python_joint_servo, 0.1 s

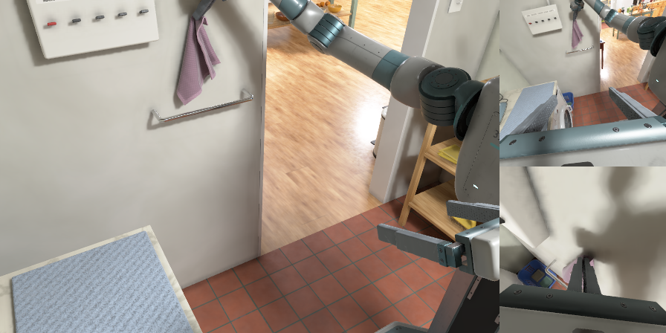R joints 64 91 -19 66 -131 91 21, 381 -994 1374, 32 -59 -74, -88 -48 1, 4. L joints 62 30 -24 128 -75 85 -4, 444 26 1331, -5 -86 -51, -100 7 -3, 128. Torso joints 820. Camera 891 294 1763, -39 -71 -59, -88 48 0
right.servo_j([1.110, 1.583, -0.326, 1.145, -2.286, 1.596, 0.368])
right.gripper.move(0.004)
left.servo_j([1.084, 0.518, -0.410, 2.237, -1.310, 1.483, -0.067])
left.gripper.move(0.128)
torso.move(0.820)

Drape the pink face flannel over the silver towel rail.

right.servo_j([1.080, 1.721, -0.625, 1.207, -2.041, 1.392, 0.511])
right.gripper.move(0.000)
left.servo_j([1.083, 0.519, -0.410, 2.236, -1.310, 1.483, -0.069])
